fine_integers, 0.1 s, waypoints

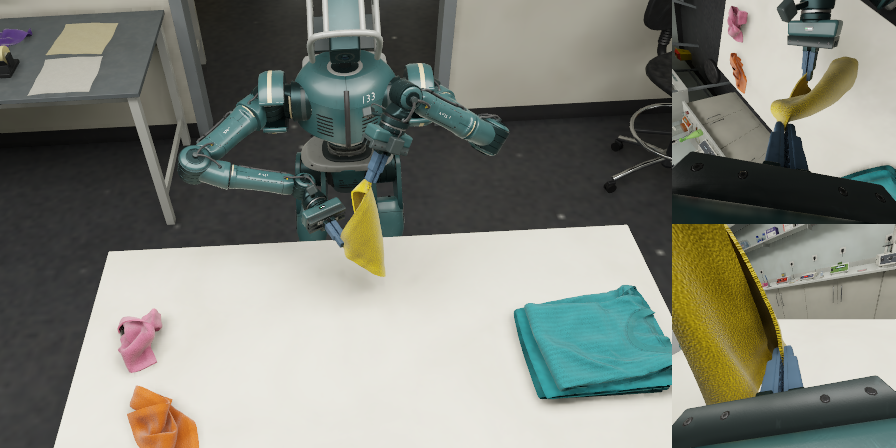R 484 -31 1015, 86 48 -18, 49 -87 1, 3. L 480 47 1230, 40 -40 -83, -31 79 -53, 3. Base. Camera 1670 -32 2281, -70 -1 -71, 3 100 -4
48429,-3148,101507,-21240,-5676,-17664,264,47953,4692,123023,-5929,26692,-7158,312,0,0,0

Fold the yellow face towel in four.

48381,-3301,101713,-21231,-5724,-17622,0,47927,4664,123014,-5871,26688,-7143,72,0,29,0
